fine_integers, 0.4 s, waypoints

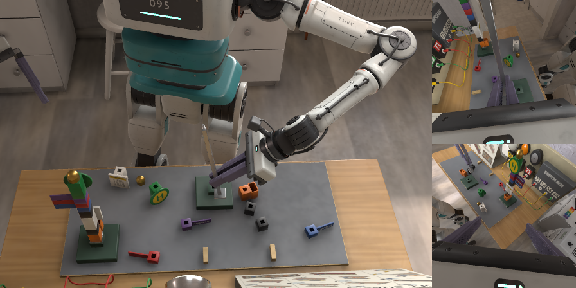R 406 -279 292, 29 50 -82, 86 -50 0, 128. L 381 194 153, 18 -70 -69, -97 -24 -1, 9. Base. Camera 1043 341 1148, -61 -14 -78, -23 97 1
40618,-27947,29175,-23755,-13659,-7502,12800,38120,19393,15317,19819,-15579,8521,903,0,0,0

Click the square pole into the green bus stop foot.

40666,-27962,29130,-23769,-13663,-7497,12800,33743,17923,14517,19062,-14349,9942,39,-3,0,0
